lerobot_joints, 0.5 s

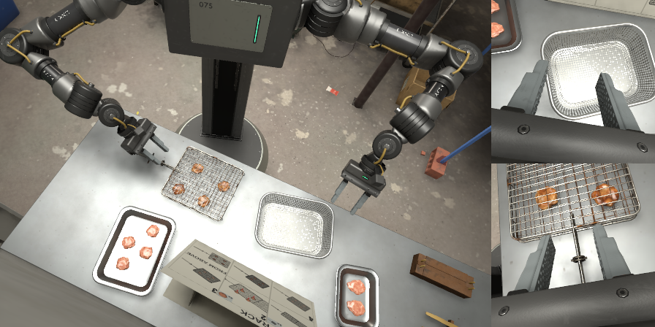R joints 38 60 -66 129 -40 -17 -119, 388 -176 90, 24 67 -70, 94 -33 0, 42. L joints 84 78 -92 119 -42 -13 -83, 532 388 216, 59 -31 -74, -46 -89 0, 52. Torso joints 782. Base. Camera 876 32 1137, -43 6 -90, -8 99 11
{"right_j1.pos": 38.1, "right_j2.pos": 60.1, "right_j3.pos": -65.6, "right_j4.pos": 128.7, "right_j5.pos": -40.0, "right_j6.pos": -16.8, "right_j7.pos": -119.2, "right_grip.pos": 38, "left_j1.pos": 83.9, "left_j2.pos": 77.6, "left_j3.pos": -91.5, "left_j4.pos": 119.5, "left_j5.pos": -42.2, "left_j6.pos": -12.9, "left_j7.pos": -82.7, "left_grip.pos": 47, "t1.pos": 781.9, "forward.pos": 0.0, "left.pos": 0.0, "turn_left.pos": 0.0}

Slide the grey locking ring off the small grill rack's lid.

{"right_j1.pos": 33.8, "right_j2.pos": 58.7, "right_j3.pos": -68.4, "right_j4.pos": 122.9, "right_j5.pos": -33.9, "right_j6.pos": -16.1, "right_j7.pos": -127.4, "right_grip.pos": 38, "left_j1.pos": 84.4, "left_j2.pos": 77.5, "left_j3.pos": -92.0, "left_j4.pos": 119.5, "left_j5.pos": -42.1, "left_j6.pos": -12.9, "left_j7.pos": -82.5, "left_grip.pos": 47, "t1.pos": 781.5, "forward.pos": 0.0, "left.pos": 0.0, "turn_left.pos": 0.0}
